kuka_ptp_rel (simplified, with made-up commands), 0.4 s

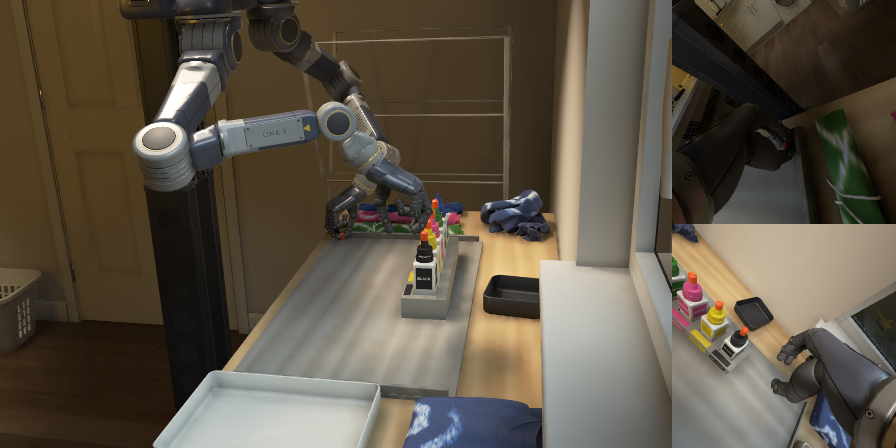R joints 85 58 -95 107 54 -58 8, 461 -298 226, 0 0 -100, 97 26 0, 30, tips 15 24 124, 23 69 125, 7 70 125, -10 40 66, -21 39 60. L joints 60 55 -130 85 85 -75 -129, 228 211 26, 0 0 -100, 97 26 0, 5, tips 15 -37 124, 24 -56 126, 7 -58 125, -10 -40 64, -21 -39 58. Torso joints 735. Base. Camera 652 -1601 674, -22 92 -32, 97 22 -5

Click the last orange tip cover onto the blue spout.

R: PTP_REL {A1 -0.05, A2 0.01, A3 0.03, A4 -0.04, A5 0.02, A6 -0.01, A7 0.01}
R: GRIP(29.6)
L: PTP_REL {A1 1.15, A2 4.04, A3 6.26, A4 5.98, A5 4.52, A6 -3.51, A7 7.70}
L: GRIP(0.0)
L: SET_ring({ring_x 0.1, ring_y 0.1, ring_z -4.0})
L: SET_little({little_x 0.7, little_y -0.1, little_z -3.3})
